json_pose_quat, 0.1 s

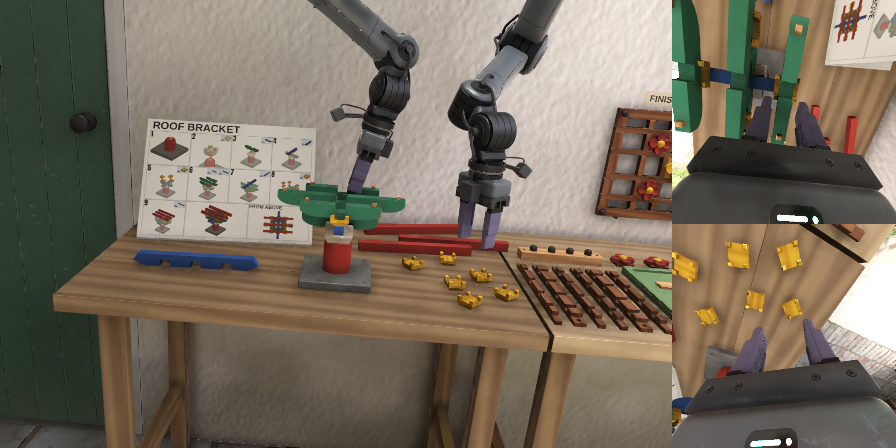R 71 -127 141, 0 0 -100, -100 0 0, 53. L 324 -8 193, 15 21 -97, 82 -58 0, 35. Base. Camera -670 707 508, 79 -53 -32, -54 -84 7
{"right": {"position": [0.071, -0.127, 0.141], "rotation": [0.002, 0.706, -0.708, 0.002], "gripper": 0.053}, "left": {"position": [0.324, -0.008, 0.193], "rotation": [0.061, -0.881, -0.455, -0.115], "gripper": 0.035}, "base": [0.000, 0.000, 0.000]}

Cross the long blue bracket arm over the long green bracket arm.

{"right": {"position": [0.071, -0.127, 0.142], "rotation": [0.001, 0.707, -0.707, 0.002]}, "left": {"position": [0.333, 0.006, 0.210], "rotation": [0.053, -0.881, -0.460, -0.100]}}
